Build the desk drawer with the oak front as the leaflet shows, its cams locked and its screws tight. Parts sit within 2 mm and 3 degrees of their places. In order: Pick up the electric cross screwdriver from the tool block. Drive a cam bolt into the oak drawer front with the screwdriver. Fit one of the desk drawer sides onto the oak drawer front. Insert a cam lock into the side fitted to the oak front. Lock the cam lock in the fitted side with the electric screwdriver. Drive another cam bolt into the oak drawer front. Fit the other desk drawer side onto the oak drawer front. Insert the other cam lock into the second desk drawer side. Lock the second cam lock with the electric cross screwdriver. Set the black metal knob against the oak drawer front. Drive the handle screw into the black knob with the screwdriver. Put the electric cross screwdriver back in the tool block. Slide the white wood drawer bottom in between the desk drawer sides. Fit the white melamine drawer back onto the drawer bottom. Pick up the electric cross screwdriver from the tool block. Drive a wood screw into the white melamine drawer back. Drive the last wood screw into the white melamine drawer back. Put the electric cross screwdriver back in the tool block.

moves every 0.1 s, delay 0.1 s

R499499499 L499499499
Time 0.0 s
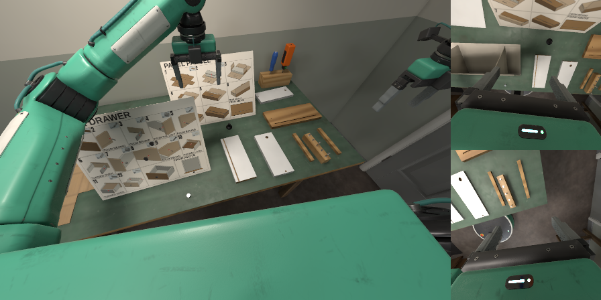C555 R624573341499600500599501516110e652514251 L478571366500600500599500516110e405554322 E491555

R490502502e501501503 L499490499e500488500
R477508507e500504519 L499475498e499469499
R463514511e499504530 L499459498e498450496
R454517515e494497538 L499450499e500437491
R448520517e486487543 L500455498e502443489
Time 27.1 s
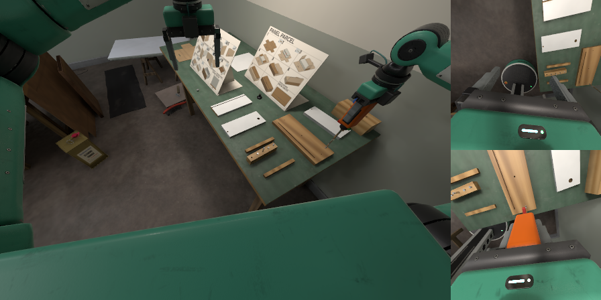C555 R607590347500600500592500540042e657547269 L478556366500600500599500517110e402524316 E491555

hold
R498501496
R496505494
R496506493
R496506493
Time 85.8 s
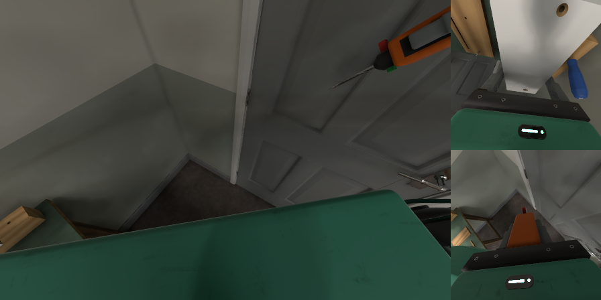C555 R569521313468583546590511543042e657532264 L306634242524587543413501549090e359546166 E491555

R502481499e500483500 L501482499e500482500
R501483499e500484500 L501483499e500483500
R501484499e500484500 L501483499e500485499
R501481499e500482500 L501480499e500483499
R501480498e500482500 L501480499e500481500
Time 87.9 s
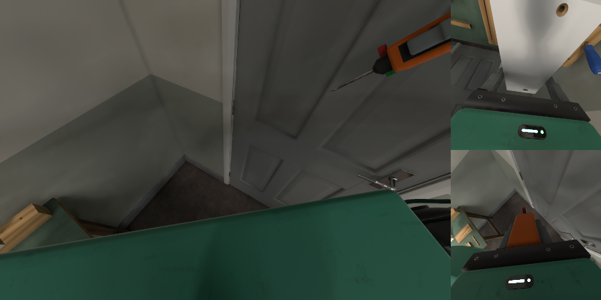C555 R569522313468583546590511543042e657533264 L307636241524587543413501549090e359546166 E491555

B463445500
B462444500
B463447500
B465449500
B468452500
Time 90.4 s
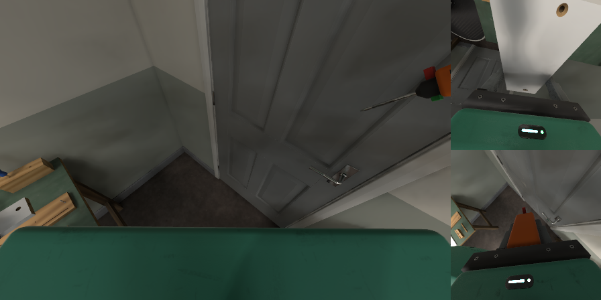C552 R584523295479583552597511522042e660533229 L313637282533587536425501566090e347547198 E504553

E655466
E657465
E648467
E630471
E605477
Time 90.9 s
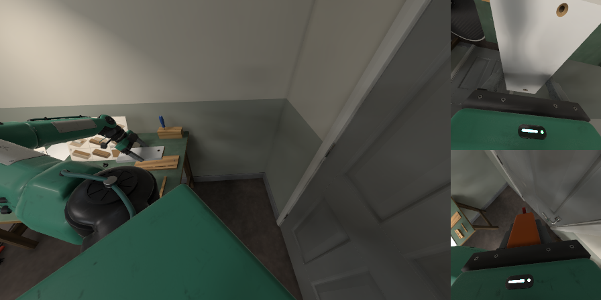C542 R604526212522583551583511446042e608536112 L406640399549587501496501600090e369550315 E550542

E573484
hold
hold
hold
hold
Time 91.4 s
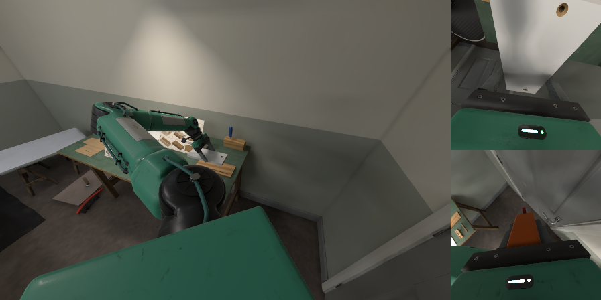C537 R589528173540583539556511418042e555538078 L477642420546587483534501594090e411552357 E572538

hold
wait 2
L510504504503500508500
L521510510507500517500
L529513513510501526500
L529513514512501531500
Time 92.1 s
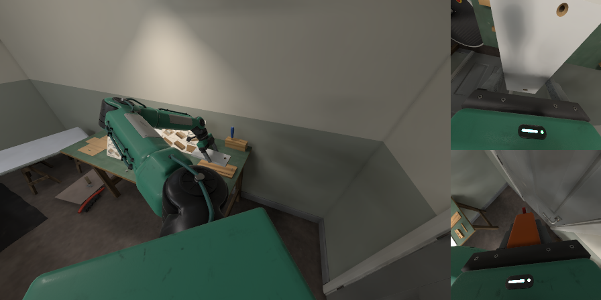C537 R589528172541583538556511418042e555538078 L481644422539591485535501594090e418549363 E572537

L527513513513500533500e549499534
L524511513514500533500e548514531
L522507514514500533500e550525529
L520506514514501533500e554535527
L522506514514501534500
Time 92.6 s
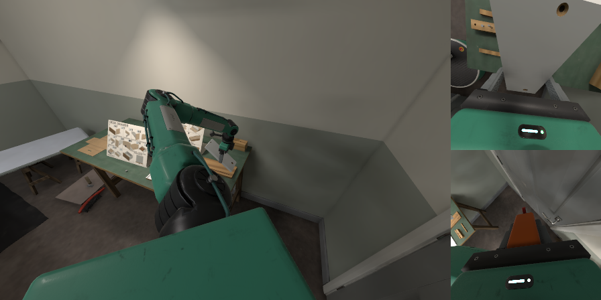C537 R589528172540583538556511418042e554538078 L496651431476597509535500594090e443550380 E572537

L524505514514500534500
L529506515514500534500
L531507514513500532500e575551504
L524514508509500524500e563539498
L512518504505501513500
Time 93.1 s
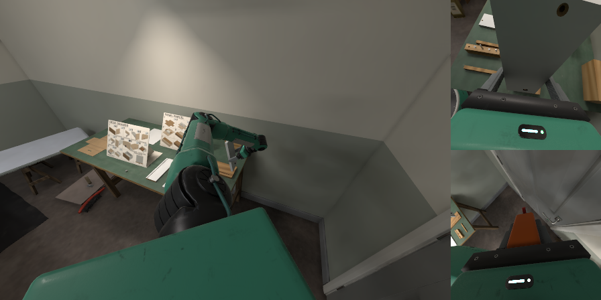C537 R588528172540583538556511418042e554538077 L510656439426561528536500593090e478576388 E572537

L502513501503501506500
hold
hold
hold
hold
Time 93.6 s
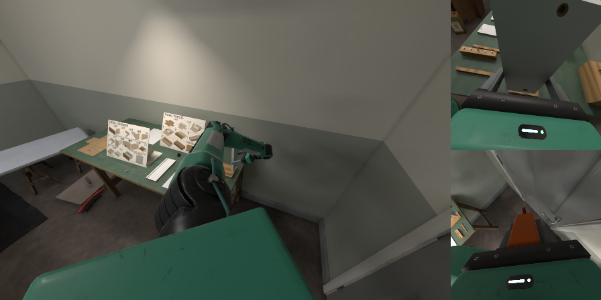C537 R588528172541583538556511418042e554538078 L514661440420550532537500593090e488583387 E572537

hold
L492502505500501500500
L485505509500502499500
L485507509500502499500
L491507505500502500500
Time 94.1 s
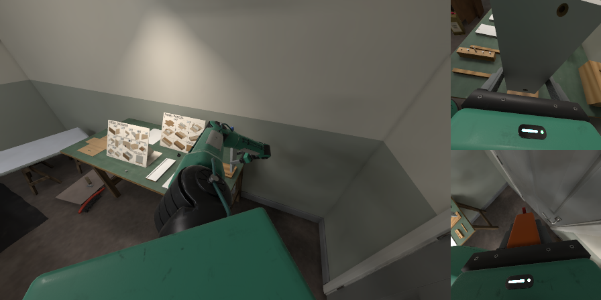C537 R588528172540583538556511418042e553538078 L510663442420551533538500593090e486583387 E572537

L496504502
hold
hold
hold
hold
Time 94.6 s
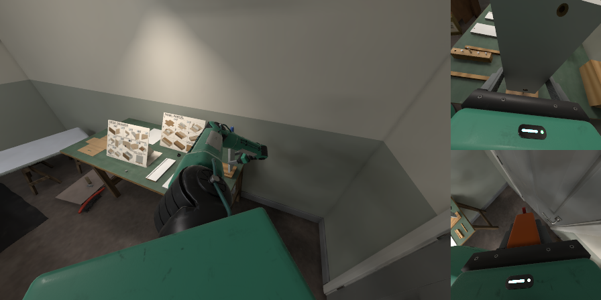C537 R588528172540583538556511418042e553538077 L508665444421551534539500592090e486583386 E572537

hold
hold
L499498498
hold
hold
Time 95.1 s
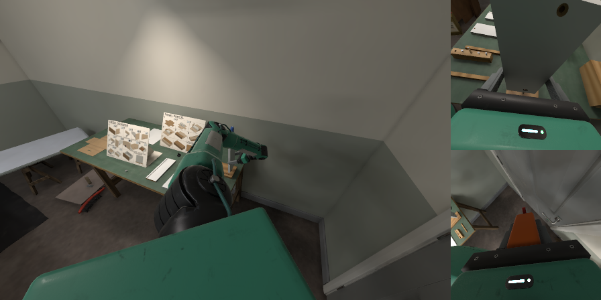C537 R588528172540583538556511418042e553538077 L508665444421551534539500592090e486583387 E572537

hold
L500499499
L500500499
L500501499500501499500
L499502499
L499502499
L499502499
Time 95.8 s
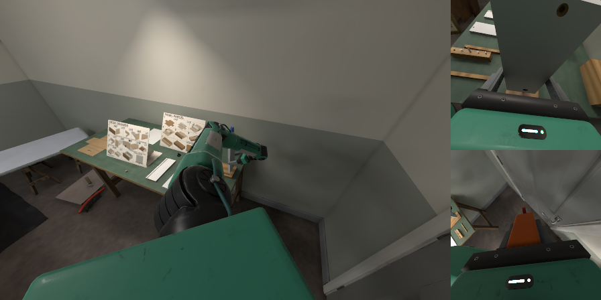C537 R588528172540583538556511418042e553538077 L508666444421551535540500592090e485583386 E572537

L500502499
L500503499
L500504499
L499504499
L499505499
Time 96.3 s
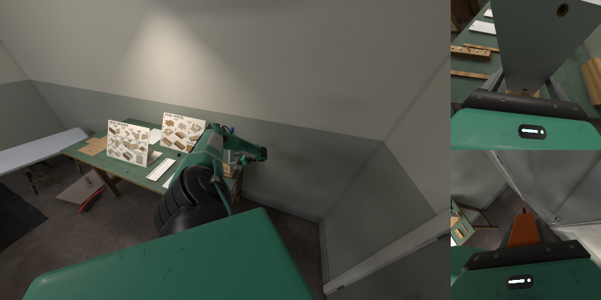C537 R588528172540583538556511418042e553538078 L508668444421551535540500592090e487585386 E572537

L500505499
L500504499
L500504499
L499504499
L499503499
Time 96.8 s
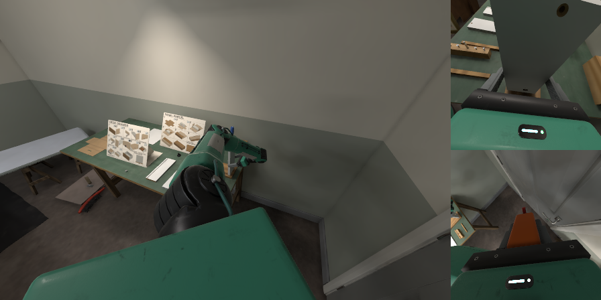C537 R588528172540583538556511418042e553538078 L508671444421551535540500592090e488587386 E572537

L500502499
L500502499
L500502499
L499498499
hold
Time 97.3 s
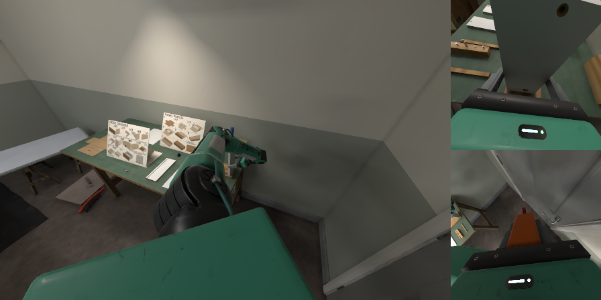C537 R588528172540583538556511418042e553538078 L508673444421551535540499592090e489588385 E572537

hold
hold
hold
hold
L500499500500500500516
hold
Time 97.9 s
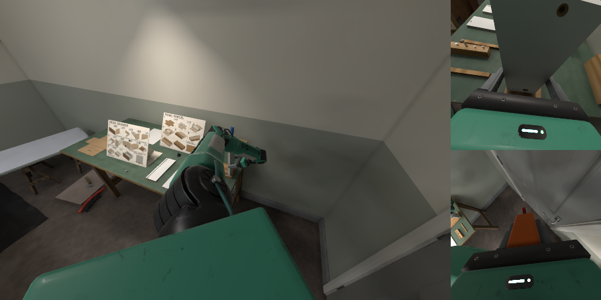C537 R588528172540583538556511418042e553538078 L508673444421551535540500592093e489588385 E572537

hold
L499499499
L501498498
L513490493
L527481487
L534476484
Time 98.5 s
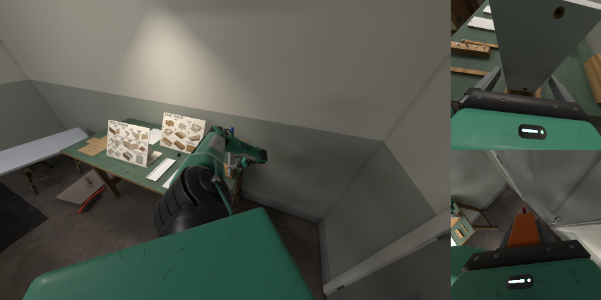C537 R588528172540583538556511418042e554538077 L511671443421551535540500592106e490587385 E572537

L530478485
L518486491
hold
L499499499
hold
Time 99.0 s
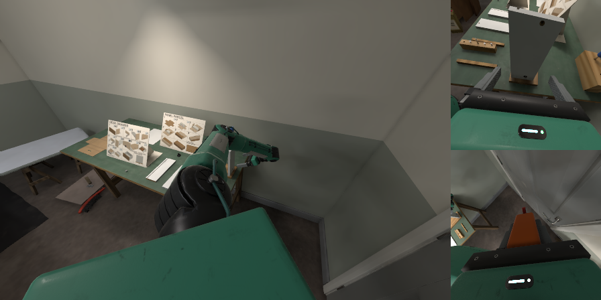C537 R588528172540583538556511418042e553538078 L523663437421551535540500592106e493586386 E572537

R499496499 L499498499500500499500
R499484499 L500494499497500492500
R498471499 L502491499493500484500
R497464499 L502489498489500476500
R497466499 L503488497487500470500
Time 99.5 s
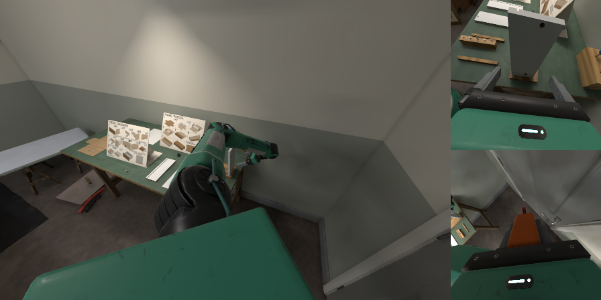C537 R588522172540583538556511418042e552533079 L524661437428562532540500592106e488582387 E572537

R498478499 L505487497486499467500
L507487496485500467500
L508485495485500467500
L508480495486500468500
L506466497490500476500
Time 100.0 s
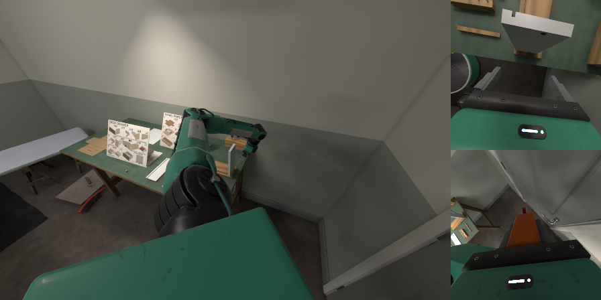C537 R588513172540583538556511418042e552526080 L527656436469594513540500592106e466567387 E572537

L503454498494500485500
L502455498497500493500
L500465499
L499480499499500499500
hold
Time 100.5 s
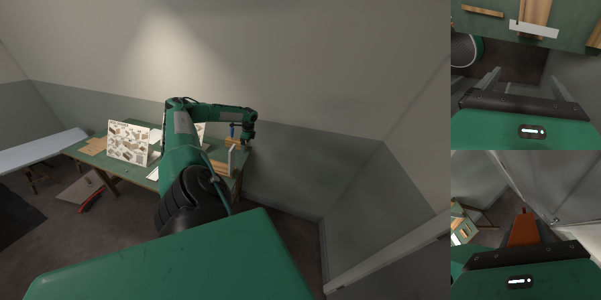C537 R588513172540583538556511418042e552526081 L529636435500600501540499592106e454557385 E572537

hold
hold
hold
hold
B500501502
